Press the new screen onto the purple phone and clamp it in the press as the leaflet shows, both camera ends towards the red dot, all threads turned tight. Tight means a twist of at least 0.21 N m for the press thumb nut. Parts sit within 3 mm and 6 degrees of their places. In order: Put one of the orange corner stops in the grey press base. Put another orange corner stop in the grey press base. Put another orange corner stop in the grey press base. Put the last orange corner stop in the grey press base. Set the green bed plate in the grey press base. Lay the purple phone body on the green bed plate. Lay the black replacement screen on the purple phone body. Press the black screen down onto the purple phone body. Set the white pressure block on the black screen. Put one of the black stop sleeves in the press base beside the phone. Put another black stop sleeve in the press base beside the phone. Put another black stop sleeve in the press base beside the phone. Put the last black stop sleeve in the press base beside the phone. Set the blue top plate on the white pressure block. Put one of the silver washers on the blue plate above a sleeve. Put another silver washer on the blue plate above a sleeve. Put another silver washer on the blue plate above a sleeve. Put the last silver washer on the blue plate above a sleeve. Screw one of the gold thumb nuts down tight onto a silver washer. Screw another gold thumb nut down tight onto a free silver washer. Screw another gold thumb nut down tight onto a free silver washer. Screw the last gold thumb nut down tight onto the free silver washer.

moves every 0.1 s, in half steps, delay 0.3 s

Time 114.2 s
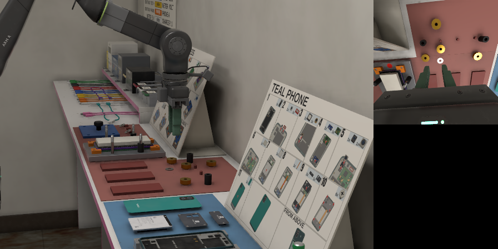C513 R496598646500600500525500403028e417495652

R551516420
R544520429
R530522450
R515520473
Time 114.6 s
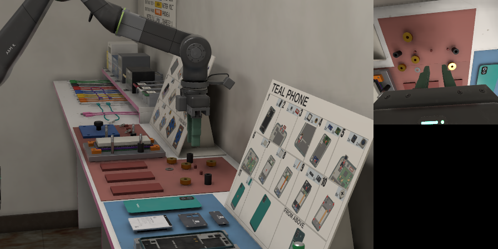C513 R508600626500600500525500403028e427504643

R505512491
R500504498
hold
hold
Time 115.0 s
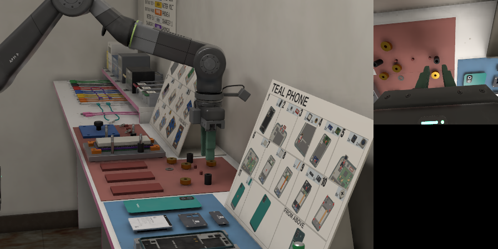C513 R514605617500600500525500403028e432509639

hold
hold
R496496503
hold
R498498502
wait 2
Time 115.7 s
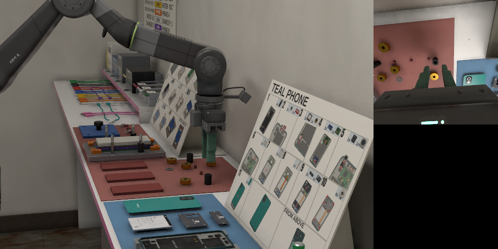C513 R514605617500600500525500403028e432509639

R498516500
R498536500
R498546502
R498542502
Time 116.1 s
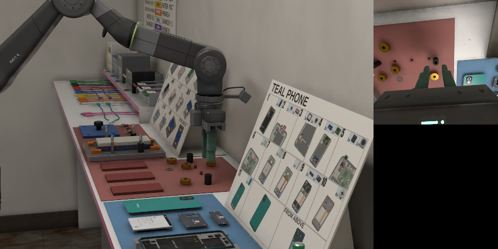C513 R514607617500600500525500403028e433510639

R496532501
R496520501
R498508500
hold
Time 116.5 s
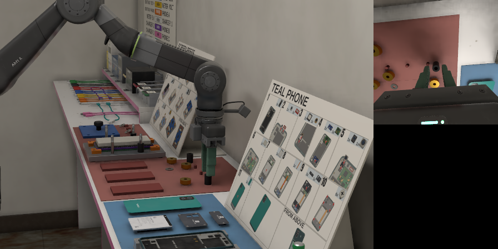C513 R514616617500600500525500403028e435513639

hold
R498498500500500500472
hold
hold
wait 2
